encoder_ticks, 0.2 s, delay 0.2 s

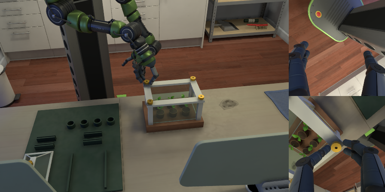R joints -36 8 81 -8 -49 -167, 494 62 930, 0 0 -100, -90 -44 0, 29, tips 0 -23 145, 12 22 146, -12 23 146. L joints 34 -10 45 0 -95 0, 78 218 704, -28 -20 -94, -77 -53 34, 126, tips 0 75 145, 12 -74 147, -12 -74 147. Torso joints 825. Base. Camera 1342 -454 1640, -67 40 -63, 53 85 -3
1640,2137,2964,1952,1491,148,29,0,-23,145,12,22,146,-12,23,146,2437,1936,2559,2053,967,2049,126,0,75,145,12,-74,147,-12,-74,147,825,0,0,2048

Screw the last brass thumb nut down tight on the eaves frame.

1638,2139,2960,1926,1488,190,18,0,-20,144,12,21,146,-12,21,146,2437,1936,2559,2053,967,2049,126,0,75,145,12,-74,147,-12,-74,147,825,0,0,2048
